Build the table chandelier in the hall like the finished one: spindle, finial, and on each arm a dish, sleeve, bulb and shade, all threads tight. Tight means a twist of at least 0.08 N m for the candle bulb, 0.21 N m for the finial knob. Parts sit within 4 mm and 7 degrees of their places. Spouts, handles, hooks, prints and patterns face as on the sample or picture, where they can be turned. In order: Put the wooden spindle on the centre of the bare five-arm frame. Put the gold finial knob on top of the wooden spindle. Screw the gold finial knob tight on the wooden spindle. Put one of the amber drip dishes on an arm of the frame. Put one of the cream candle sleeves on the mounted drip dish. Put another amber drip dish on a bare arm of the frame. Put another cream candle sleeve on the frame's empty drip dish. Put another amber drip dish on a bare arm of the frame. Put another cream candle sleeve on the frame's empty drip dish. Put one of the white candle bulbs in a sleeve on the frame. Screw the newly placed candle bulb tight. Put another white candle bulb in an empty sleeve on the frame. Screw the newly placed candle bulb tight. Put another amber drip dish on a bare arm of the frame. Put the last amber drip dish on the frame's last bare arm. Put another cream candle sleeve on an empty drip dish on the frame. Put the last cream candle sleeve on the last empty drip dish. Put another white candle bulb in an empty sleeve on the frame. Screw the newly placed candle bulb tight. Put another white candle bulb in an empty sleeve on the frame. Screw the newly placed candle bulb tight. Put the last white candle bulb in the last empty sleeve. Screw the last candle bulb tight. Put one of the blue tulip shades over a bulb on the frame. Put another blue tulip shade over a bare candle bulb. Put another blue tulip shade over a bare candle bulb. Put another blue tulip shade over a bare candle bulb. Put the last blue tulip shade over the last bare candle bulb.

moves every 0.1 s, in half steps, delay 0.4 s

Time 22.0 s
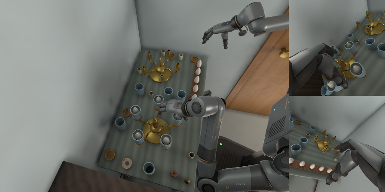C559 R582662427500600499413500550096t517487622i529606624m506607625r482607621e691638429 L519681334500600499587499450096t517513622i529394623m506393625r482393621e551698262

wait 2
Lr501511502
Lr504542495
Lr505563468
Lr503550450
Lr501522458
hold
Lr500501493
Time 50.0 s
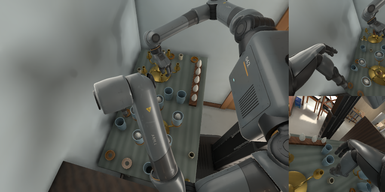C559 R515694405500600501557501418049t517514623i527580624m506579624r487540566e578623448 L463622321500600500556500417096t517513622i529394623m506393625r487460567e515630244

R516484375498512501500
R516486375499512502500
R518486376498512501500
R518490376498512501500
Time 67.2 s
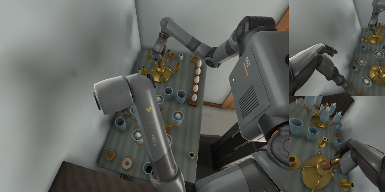C559 R508707451500600500440500420034t516521623i526572624m506572625r487540567e581667414 L463622320500600500556500417096t517513622i529394623m506393625r487460567e515630244

R500498500499404498500e453410566
R502498499499406498500e447418547
R502498499498404501500e447426532
R502498499500404500500e450432523
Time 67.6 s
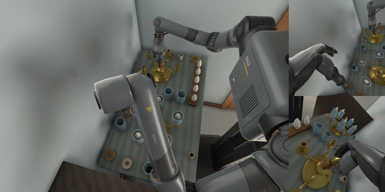C559 R508707451500600501495501400034t516521623i526572624m506572625r487540567e579650433 L463622321500600500556500417096t517513622i529394623m506393625r487460567e515630244

R502500499500406500500t501500500e459440516
R501502498499420498500e471458508
R501500498499440498500
R502500499500466500500
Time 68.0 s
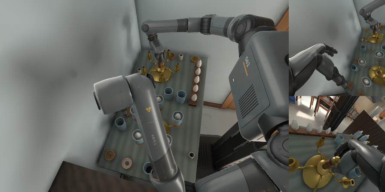C559 R508707451499600500570501429034t516521623i526572624m506572625r487540567e568633441 L463622321500600500556500417096t517513622i529394623m506393625r487460567e515630244

hold
hold
hold
hold
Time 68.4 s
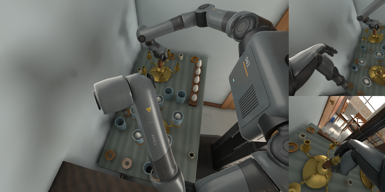C559 R508707451500600500594500466034t517521623i526572624m506572625r487540567e564628442 L463622321500600500556500417096t517513622i529394623m506393625r487460567e515630244

R499500498e501508498
R499500498e506524492
Re507534488
Re509534487
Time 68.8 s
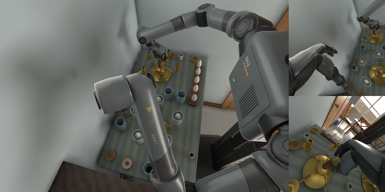C559 R508707451500600500595500468034t517521623i526572624m506572625r487540567e564628442 L463622321500600500556500417096t517513622i529394623m506393625r487460567e515630244

Rt500504500i500496500m500495500e505528488
R500500500500504500500t500510500i499490500m500489500
R500500500500508500500t500511500i499489500m500488500
R500500500502508499500t500504501i500495500m500495500
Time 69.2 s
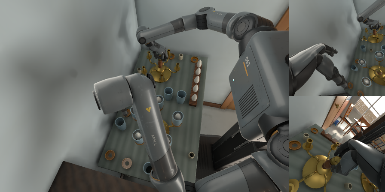C559 R508707451500600500595500468034t517521623i526572624m506572625r487540567e566634440 L463622321500600500556500417096t517513622i529394623m506393625r487460567e515630244

R502500499500518500500t501501499i500498499m500499499
R500502500500542500500t501509497i500495498m500497498r500500498
R500502500500566500500t502516495i499492497m500494497r500500497
R500500500500588500500t503518495i499491497m500493497r500500497
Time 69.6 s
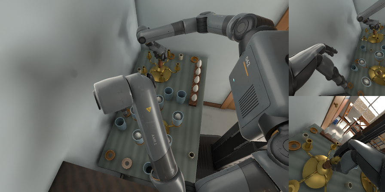C559 R508707451500600500593500464021t516526624i525565625m506563625r487540567e566636439 L463622321500600500556500417096t517513622i529394623m506393625r487460567e515630244

R502500501498604501500m500493497r500500497
R502500501499608502500r500500497
R502500501501606502500m500494498r500500497
R502500501500606500500r500500497
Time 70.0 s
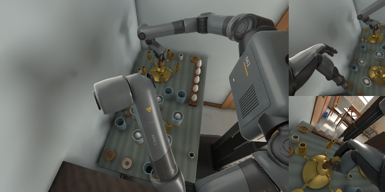C559 R508707451500600500573500432019t516527623i525564624m506562624r487541564e569637440 L463622321500600500556500417096t517513622i529394623m506393625r487460567e515630244

R504500501500608500500
R504500499501608502500r500501497e608500500
R504502499501608502500
R504502499501608502500
